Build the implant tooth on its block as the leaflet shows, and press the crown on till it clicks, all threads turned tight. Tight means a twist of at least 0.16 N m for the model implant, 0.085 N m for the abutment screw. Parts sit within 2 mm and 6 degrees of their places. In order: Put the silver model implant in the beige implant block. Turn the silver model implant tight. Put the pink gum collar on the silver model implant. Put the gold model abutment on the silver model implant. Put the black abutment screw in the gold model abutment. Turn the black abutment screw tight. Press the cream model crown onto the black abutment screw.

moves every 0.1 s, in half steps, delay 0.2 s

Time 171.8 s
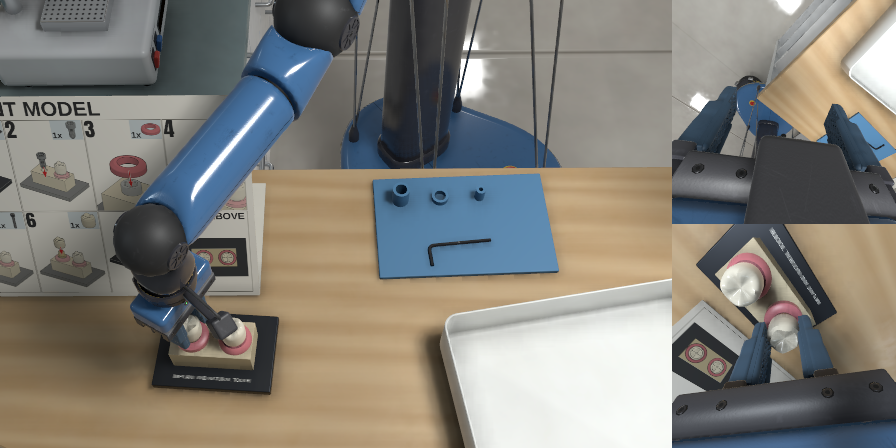C559 R453740350500600500450500413031e495670416 L653697388500600500417500444094e636662462

hold
hold
R500500500
R500496500
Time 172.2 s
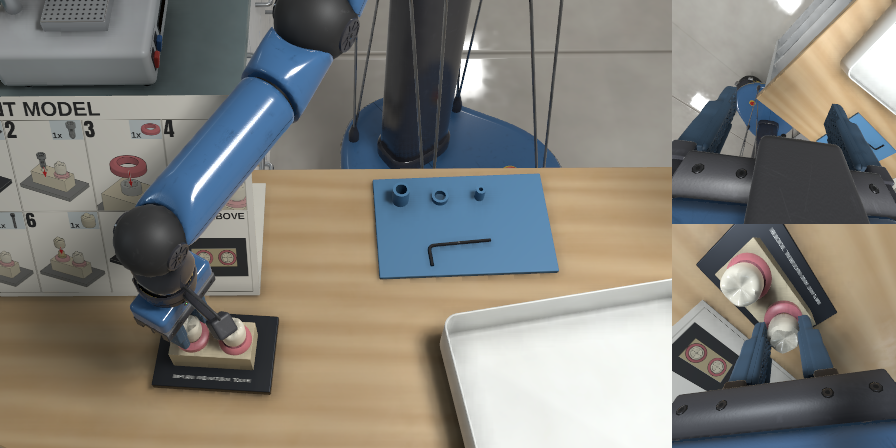C559 R453740350500600500450500413031e495671416 L653697388500600500417500444094e635662462

R500494500
R500492500
hold
hold
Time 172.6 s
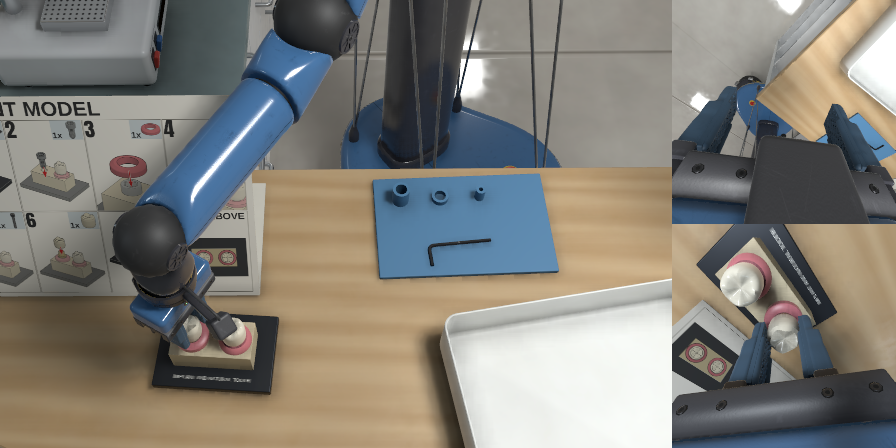C559 R453740350500600500450500413031e495671417 L653697387500600500417500444094e635662462

R500496500
R500498500500500500516
hold
hold
R502500501
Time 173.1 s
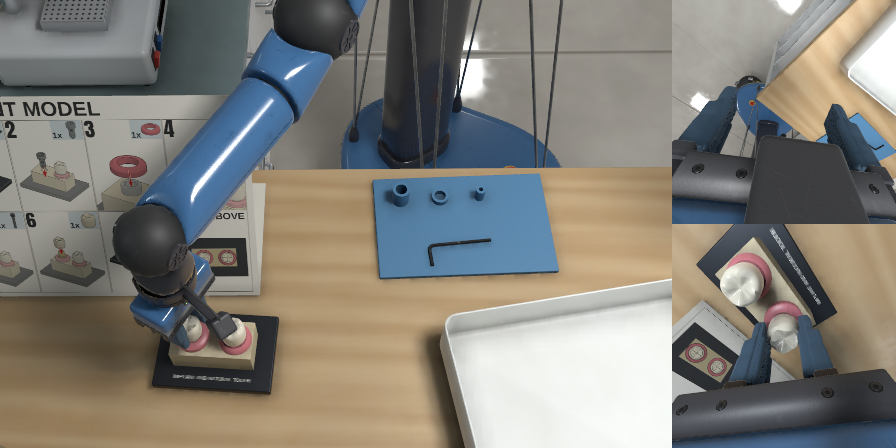C559 R453740350500600500450500413031e495671417 L653697388500600500417500444094e636662462

R502500501
R501486503
R500472500
R503466499
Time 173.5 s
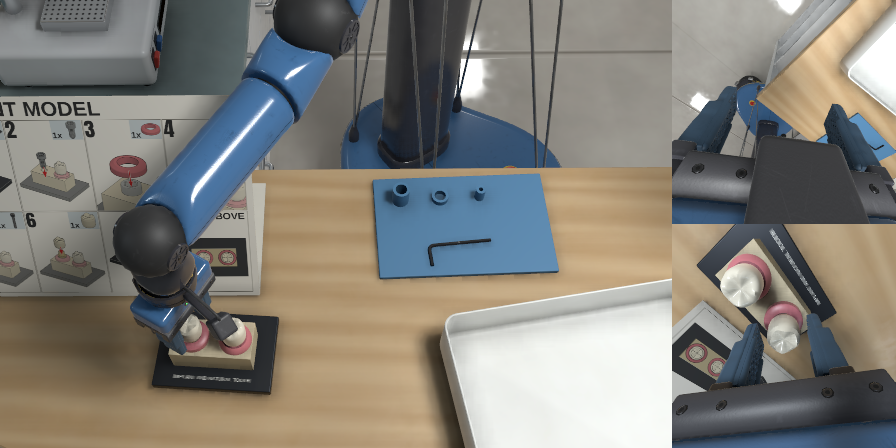C559 R453740349500600500450500413047e495671417 L653697387500600500417500444094e636662462

R510462496500500500524
R527462487
R542462476
R549460468
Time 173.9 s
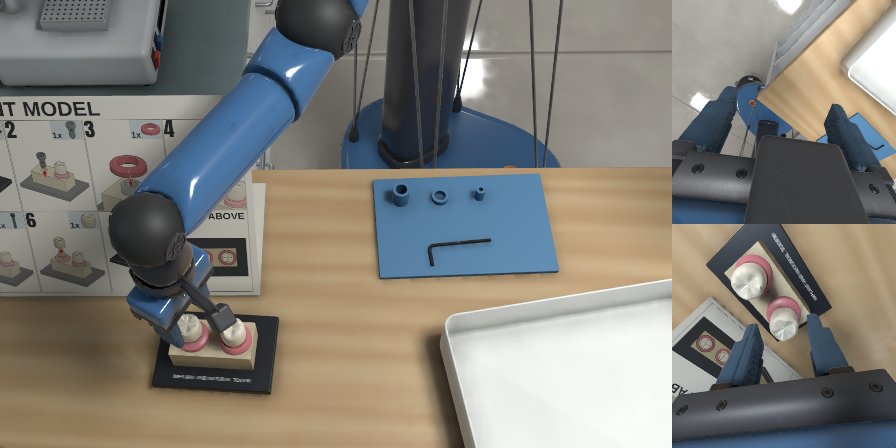C559 R454732349500600500450500413047e496672417 L653697388500600500417500444094e635662462

R549458470
R538466476
R526478484
R514488493
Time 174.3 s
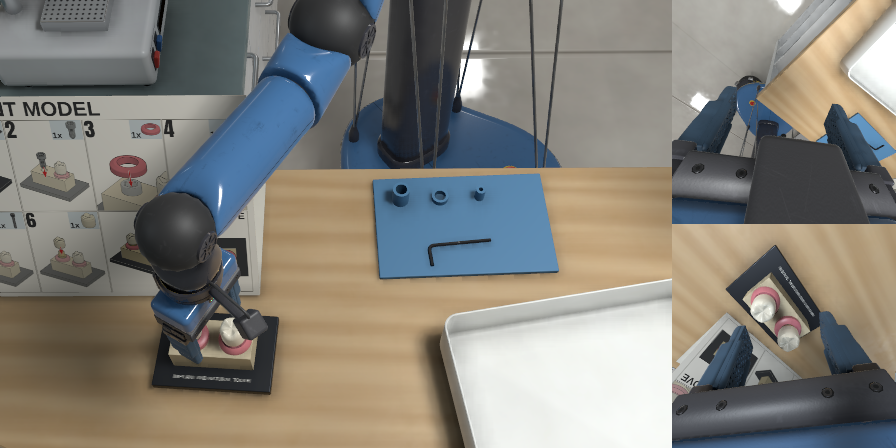C559 R465723342500600500450500413071e501670413 L653697387500600500417500444094e635662462

R506494496
hold
hold
hold
